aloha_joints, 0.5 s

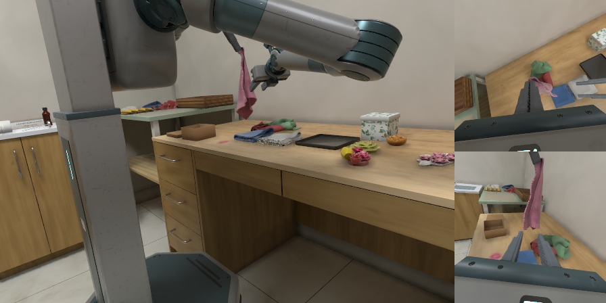R joints 49 53 -67 132 53 -28 13, 523 -32 949, 38 86 -34, 91 -40 0, 40. L joints 101 37 -74 129 74 -101 70, 577 135 1126, 59 -2 -81, -26 -95 -16, 3. Torso joints 667. Base. Camera -282 -832 962, 60 77 -23, 77 -63 -9
[1.760, 0.643, -1.294, 2.258, 1.293, -1.765, 1.226, 0.02, 0.858, 0.927, -1.163, 2.307, 0.918, -0.488, 0.231, 0.31, 0.667, 0.000, 0.000, 0.000]

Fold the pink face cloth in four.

[1.759, 0.644, -1.294, 2.259, 1.292, -1.765, 1.227, 0.03, 0.858, 0.925, -1.162, 2.307, 0.916, -0.490, 0.233, 0.31, 0.667, 0.000, 0.000, 0.000]
